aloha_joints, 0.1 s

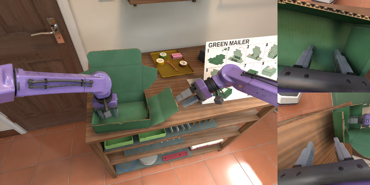R joints 112 73 56 99 -13 -75 25, 484 -259 68, 0 76 -65, 0 65 76, 54. L joints 119 20 49 98 -44 -70 80, 490 81 15, 0 0 -100, 0 100 0, 56. Torso joints 644. Base. Head -7 48. Camera 124 -11 558, 67 -9 -74, -13 -99 0
[2.083, 0.354, 0.854, 1.715, -0.763, -1.220, 1.388, 0.59, 1.950, 1.277, 0.969, 1.720, -0.234, -1.302, 0.432, 0.57, 0.644, 0.000, 0.000, 0.000, -0.131, 0.838]

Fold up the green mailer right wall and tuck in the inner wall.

[2.053, 0.348, 0.845, 1.704, -0.784, -1.196, 1.379, 0.59, 1.887, 1.246, 1.015, 1.742, -0.261, -1.232, 0.426, 0.54, 0.643, 0.000, 0.000, -0.001, -0.131, 0.838]
